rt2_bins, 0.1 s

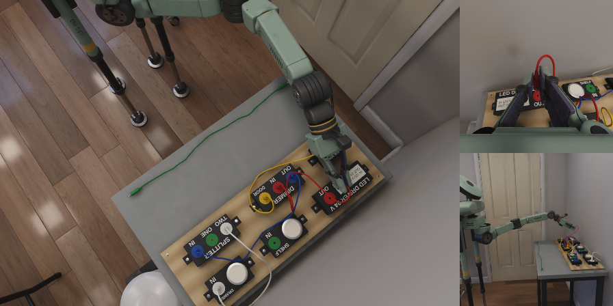R 1031 158 183, 84 -14 -52, -17 -99 0, 11. Base. Camera 983 -157 1011, -21 16 -96, 60 80 0

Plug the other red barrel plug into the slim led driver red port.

0 131 127 113 126 123 128 255 128 128 128
